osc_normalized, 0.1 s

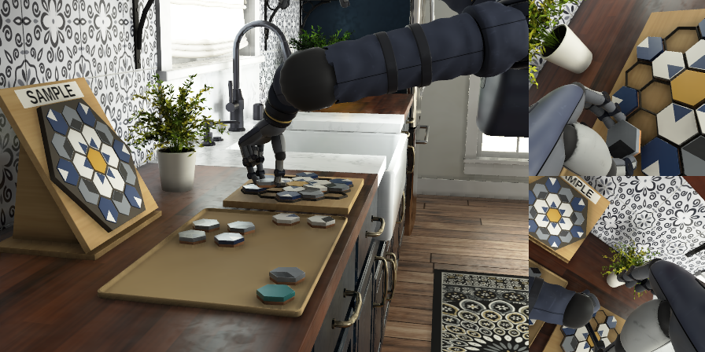R 440 34 1328, 0 0 -100, 100 0 0, 96, tips 15 -12 123, 21 106 124, 4 106 125, -13 107 122, -28 104 102. L 543 -14 974, -7 4 -100, -85 53 8, 41, tips 15 -18 124, 24 -74 126, 6 -74 125, -9 -41 58, -21 -39 53. Camera 148 1341 1283, 28 -94 -21, -96 -28 0

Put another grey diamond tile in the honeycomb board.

[0.000, 0.000, 0.000, 0.000, 0.000, 0.000, -1.00, 0.000, 0.000, 0.000, 0.000, 0.000, 0.000, 0.000, 0.000, 0.000, 0.000, 0.000, 0.000, 0.000, 0.000, 0.000, 0.010, -0.152, 0.003, 0.008, 0.019, 0.019, 0.45, 0.000, 0.000, 0.000, 0.000, 0.000, 0.000, 0.000, 0.000, 0.000, 0.000, 0.000, 0.000, 0.000, 0.000, 0.000]
